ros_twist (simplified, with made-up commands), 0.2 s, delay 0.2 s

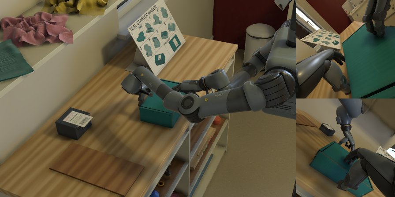R 495 -29 83, 32 0 -95, 95 0 32, 64, tips 16 7 124, 27 87 125, 6 88 125, -13 40 66. L 681 -8 57, 8 -13 -99, -9 99 -14, 79, tips 17 1 123, 28 -94 125, 6 -94 124, -13 -41 67. Base. Camera -26 1414 1248, 35 -72 -60, -92 -40 -5

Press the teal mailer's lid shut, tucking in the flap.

right_twist: {linear: {x: 0.001, y: 0.001, z: -0.002}, angular: {x: 0.00, y: 0.00, z: 0.00}}
right_gripper: {position: 0.064}
right_thumb: {thumb_x: 0.000, thumb_y: 0.000, thumb_z: 0.000}
right_index: {index_x: 0.000, index_y: 0.000, index_z: 0.000}
right_middle: {middle_x: 0.000, middle_y: 0.000, middle_z: 0.000}
right_ring: {ring_x: 0.000, ring_y: 0.000, ring_z: 0.000}
left_twist: {linear: {x: 0.000, y: 0.000, z: 0.000}, angular: {x: 0.00, y: 0.00, z: 0.00}}
left_gripper: {position: 0.079}
left_thumb: {thumb_x: 0.000, thumb_y: 0.000, thumb_z: 0.000}
left_index: {index_x: 0.000, index_y: 0.000, index_z: 0.000}
left_middle: {middle_x: 0.000, middle_y: 0.000, middle_z: 0.000}
left_ring: {ring_x: 0.000, ring_y: 0.000, ring_z: 0.000}
cmd_vel: {linear: {x: 0.000, y: 0.000}, angular: {z: 0.00}}
